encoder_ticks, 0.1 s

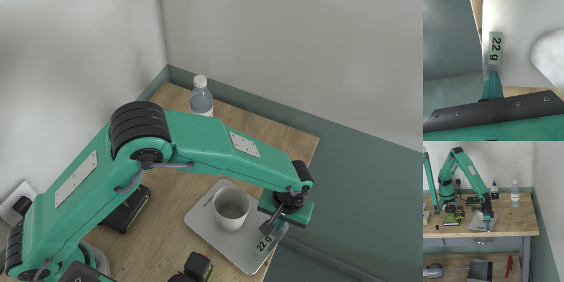R joints 48 37 97 46 -51, 330 -366 36, 0 0 -100, -5 100 0, 0. Camera -53 -377 828, 54 27 -80, 45 -89 0
2593,2474,3150,2569,1470,0

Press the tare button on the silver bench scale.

2593,2485,3152,2555,1470,0
